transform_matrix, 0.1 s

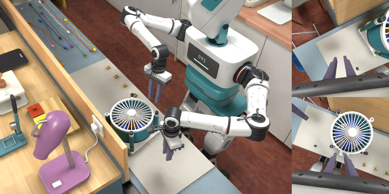R 387 -50 217, 13 4 -99, 23 -97 -1, 32. L 505 208 147, 2 -1 -100, -29 -96 1, 27. Base. Camera 1010 739 1272, -41 -56 -72, -81 58 1
right matrix: 0.965 0.226 0.135 0.387 0.223 -0.974 0.042 -0.050 0.141 -0.010 -0.990 0.217; gripper: 0.032
left matrix: 0.956 -0.291 0.020 0.505 -0.291 -0.957 -0.015 0.208 0.023 0.008 -1.000 0.147; gripper: 0.027
base: 0.000 0.000 0.000

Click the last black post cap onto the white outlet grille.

right matrix: 0.955 0.256 0.152 0.377 0.250 -0.967 0.056 0.000 0.161 -0.015 -0.987 0.206
left matrix: 0.963 -0.271 0.004 0.509 -0.271 -0.963 -0.006 0.235 0.006 0.004 -1.000 0.126
